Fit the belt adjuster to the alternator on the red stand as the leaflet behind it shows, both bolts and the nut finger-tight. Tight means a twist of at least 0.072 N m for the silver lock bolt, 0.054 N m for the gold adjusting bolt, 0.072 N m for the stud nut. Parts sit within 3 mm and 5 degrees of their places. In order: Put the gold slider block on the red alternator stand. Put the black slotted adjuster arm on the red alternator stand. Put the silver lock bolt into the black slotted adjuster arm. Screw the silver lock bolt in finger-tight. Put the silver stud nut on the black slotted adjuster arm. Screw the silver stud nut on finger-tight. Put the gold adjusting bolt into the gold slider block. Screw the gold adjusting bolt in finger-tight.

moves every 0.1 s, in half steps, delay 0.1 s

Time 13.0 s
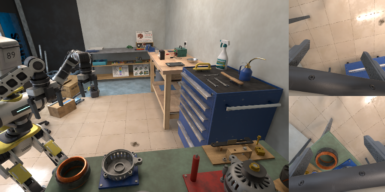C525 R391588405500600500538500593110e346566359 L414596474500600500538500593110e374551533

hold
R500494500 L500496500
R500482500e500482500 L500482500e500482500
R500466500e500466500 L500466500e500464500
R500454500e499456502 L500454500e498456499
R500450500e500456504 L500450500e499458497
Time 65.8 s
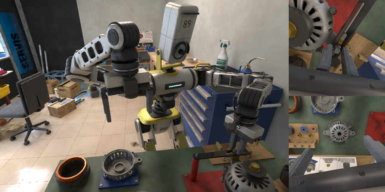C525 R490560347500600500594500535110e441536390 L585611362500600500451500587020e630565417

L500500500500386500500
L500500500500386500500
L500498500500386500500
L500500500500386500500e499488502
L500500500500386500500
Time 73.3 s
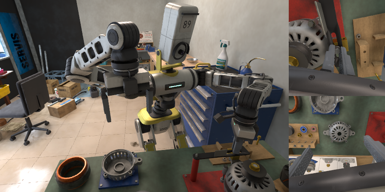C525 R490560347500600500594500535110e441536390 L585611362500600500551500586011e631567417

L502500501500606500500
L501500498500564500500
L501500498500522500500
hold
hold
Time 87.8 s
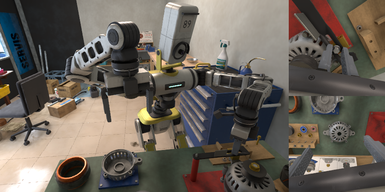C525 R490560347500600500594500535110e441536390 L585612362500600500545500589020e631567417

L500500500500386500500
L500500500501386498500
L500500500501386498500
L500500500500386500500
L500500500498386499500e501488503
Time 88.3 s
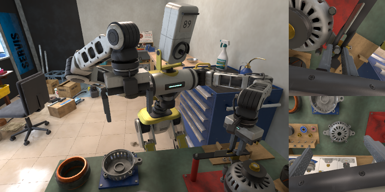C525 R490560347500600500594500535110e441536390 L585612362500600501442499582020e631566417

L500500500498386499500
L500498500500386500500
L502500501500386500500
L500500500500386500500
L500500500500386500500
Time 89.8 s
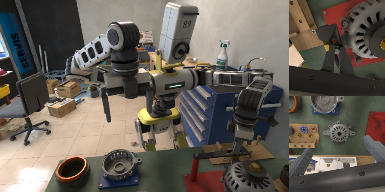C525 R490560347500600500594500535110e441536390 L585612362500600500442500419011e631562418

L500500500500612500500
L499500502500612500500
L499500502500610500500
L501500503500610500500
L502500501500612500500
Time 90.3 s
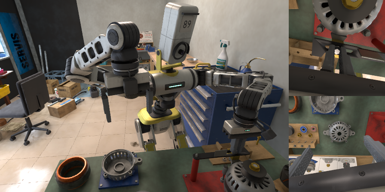C525 R490560347500600500594500535110e441536390 L585612362500600500401500511011e631565417

L502500501500612500500
L502500501500610500500
L502500501502610501500
L502500501502612501500
L502500501500612500500
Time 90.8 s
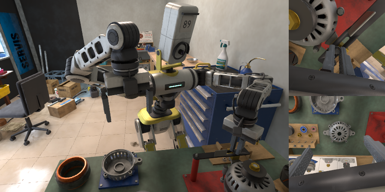C525 R490560347500600500594500535110e441536390 L584612362500600500451500587011e630566417

L502500501500610500500
L502500501500610500500
L503500499500612500500
L503500499500612500500
L503500499500604500500e500498500
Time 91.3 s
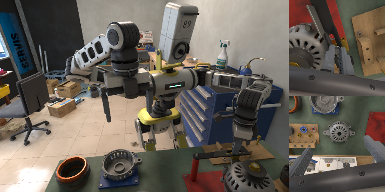C525 R490560347500600500594500535110e441536390 L584612362500600500561500579011e631568417

L503500499500564500500
L503500499500522500500
hold
hold
L501500498500538500500
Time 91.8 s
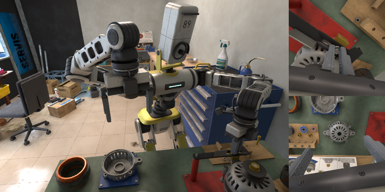C525 R490560347500600500594500535110e441536390 L585612362500600500587500550011e631568417

L501500498500576500500
L501500498500590500500
L501500498500586500500
L500500500500556500500
hold
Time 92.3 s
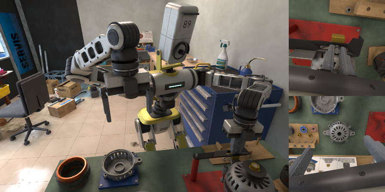C525 R490560347500600500594500535110e441536390 L585612362500600500599500487012e631568417

hold
L502500501500502500500
hold
hold
L502500501500502500514
L502500501500502500510
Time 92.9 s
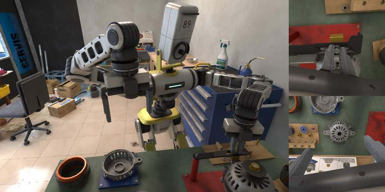C525 R490560347500600500594500535110e441536390 L585612362500600500599500483013e631568417

hold
hold
L498496499500496500500
L499476502500478500500
L499454502499456502500
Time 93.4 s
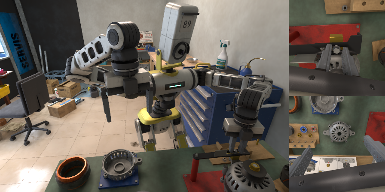C525 R490560347500600500594500535110e441536390 L585610362500600500599500489022e631567417

L500452504497438503500
L502460512497426503500
L505476519496420505500
L507490525496418505500
L509506532498418504500e527494524
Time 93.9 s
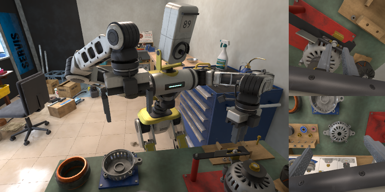C525 R490560347500600500594500535110e441536390 L585601365498600496587504548022e633563419

L509518536498420504500
L511532541496420505500
L513546547496420505500
L512564548498422504500
L510576543498430504500
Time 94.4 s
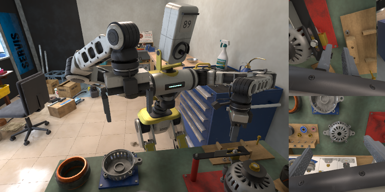C525 R490560347500600500594500535110e441536390 L588610377499600491530509595022e642565427

L509586532497446503500
L506588522497464501500
L502578512500482500500
L500560504500492500500
L499532502
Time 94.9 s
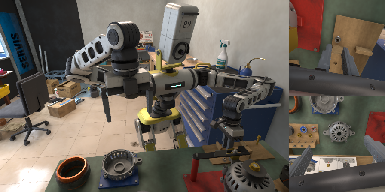C525 R490560347500600500594500535110e441536390 L590632383501599490493510599022e647575432

L500510500
hold
hold
L502522496500504500500
L500544494501506503500
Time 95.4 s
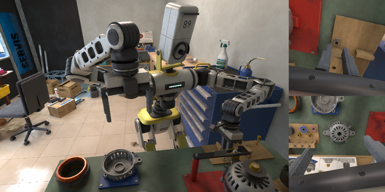C525 R490560347500600500594500535110e441536390 L590635383501599489492511599022e647577432

L500546496
L500536496500502500500e495512496
L501520498e497500497
Le500498500
hold
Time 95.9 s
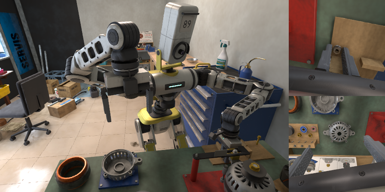C525 R490560347500600500594500535110e441536390 L590644382500600490495510599022e646581432

L500500500500500500478
L500500500
hold
hold
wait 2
L500476506
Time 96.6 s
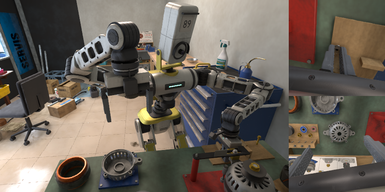C525 R490560347500600500594500535110e441536390 L590644382500600490495510599012e646581432

L499450513500498500500
L498432510500490500500
L494426504500480500500
L480420492500464500500
L465420479500452500500
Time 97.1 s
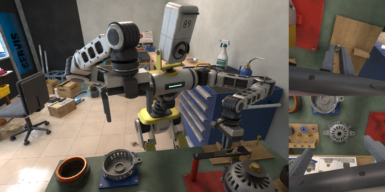C525 R490560347500600500594500535110e441536390 L588626383502599490479510597012e646573431

L448430468500448500500
L434444460500448500500
L426456454500452500500
L420464452500454500500
L420466452498454499500
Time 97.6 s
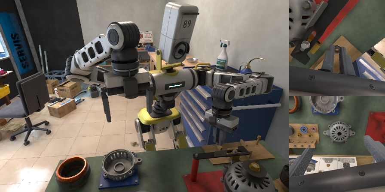C525 R490560347500600500594500535110e441536390 L572612374506600492440510580012e632565418

L421466450498454499500
L421468450498454499500
L424474453498456499500
L441496465497458501500
L460516477497462501500
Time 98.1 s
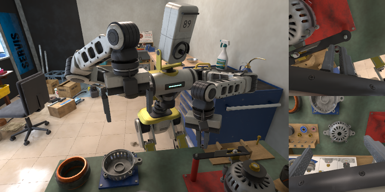C525 R490560347500600500594500535110e441536390 L550604360510599496410511543012e602559405

L481518488499478502500
hold
hold
hold
L500500500500500500500
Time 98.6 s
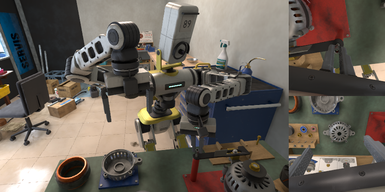C525 R490560347500600500594500535110e441536390 L547606358509600496407510534012e599560404

L500504500502500505500
L501508498503500508500
L503510499503500508500
L500510500
L499510502
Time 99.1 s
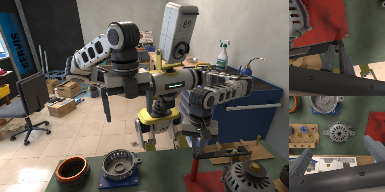C525 R490560347500600500594500535110e441536390 L548608358504600498406505534012e601562404

L500510500
L500508500
hold
L500504500
L500504500
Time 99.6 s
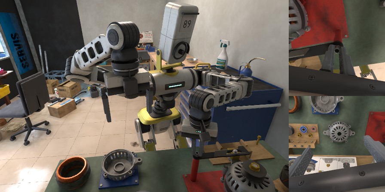C525 R490560347500600500594500535110e441536390 L547610358504600498406505534012e601563404

hold
hold
L500502500500546500500
L501502498500594500500
L501502498500612500500
L501502498500614500500
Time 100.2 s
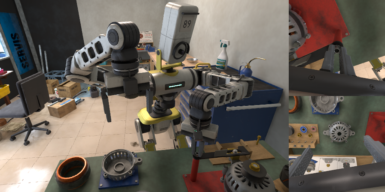C525 R490560347500600500594500535110e441536390 L547610358503600497423504564012e602564404

L500502500500614500500
L500502500500612500500
L500502500501612498500
L500502500500612500500
L500502500500612500500
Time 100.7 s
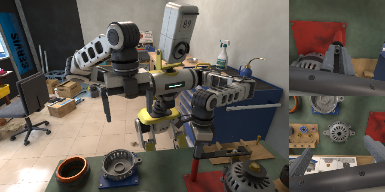C525 R490560347500600500594500535110e441536390 L547610358499600496530504595012e605565405

L500502500500614500500
L500502500500614500500
L500502500500604500500
L500502500500564500500
L500502500500522500500
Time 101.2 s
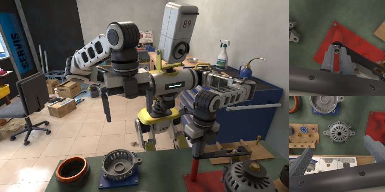C525 R490560347500600500594500535110e441536390 L547610358496600499596504527012e604567404

L500502500500504500500
hold
L502502501500492500515
L502502501501452498509
L500502500501408498500
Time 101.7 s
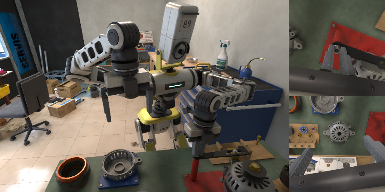C525 R490560347500600500594500535110e441536390 L547610358496600499597504524024e604567405

L498500499500388500500
L500498500500386500500
L502498501500386500500
L500500500500386500500
L500500500500386500500
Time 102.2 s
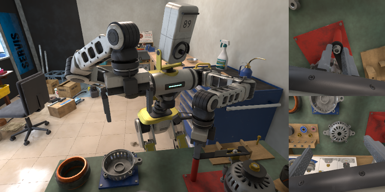C525 R490560347500600500594500535110e441536390 L548611358499600497533503594021e604565405

L500500500502386501500
L500500500502386501500
L500500500500386500500
L497498501500388500500
L498498499502388501500
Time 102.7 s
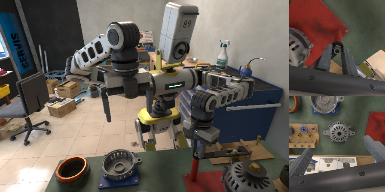C525 R490560347500600500594500535110e441536390 L548611358502600498432503573021e602564404

L500500500499386502500
L502500501499386502500
L502500501499386502500
L501500498500386500500
L500500500500386500500
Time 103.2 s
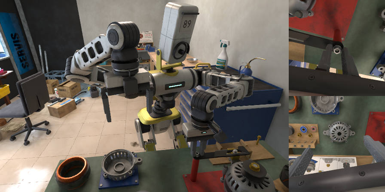C525 R490560347500600500594500535110e441536390 L547610358501600500406501465021e602562405

L500500500499386502500
L500500500499386502500
L500498500500402500479
L500498500500482500500
L500500500500568500500
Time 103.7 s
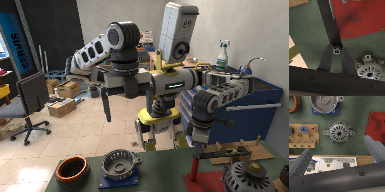C525 R490560347500600500594500535110e441536390 L547610358500600500473500404012e602561405

L500500500500606500500
L500500500500614500500
L500500500500614500500
L499500502500614500500
L499500502500614500500
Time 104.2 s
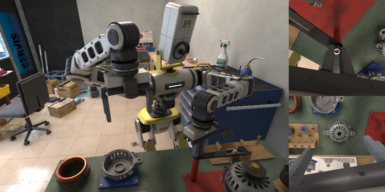C525 R490560347500600500594500535110e441536390 L547610358500600500405500470012e602562405

L501500503500614500500
L502500501500614500500
L502500501503614499500
L502500501501614498500
L502500501500614500500
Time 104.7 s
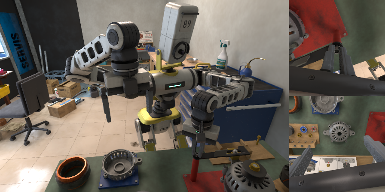C525 R490560347500600500594500535110e441536390 L547610358500600500429500570012e602564404

L502500501500614500500
L502500501500614500500
L502500501501614498500
L502500501501614498500
L503500499500612500500
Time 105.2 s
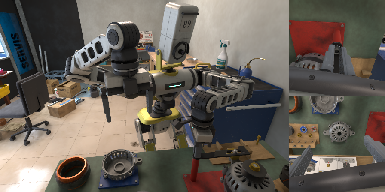C525 R490560347500600500594500535110e441536390 L547610358500600500529500596012e602565404

L503500499500612500500
L503500499501614498500
L503500499501606498500
L501500498500566500500
L501500498500524500500
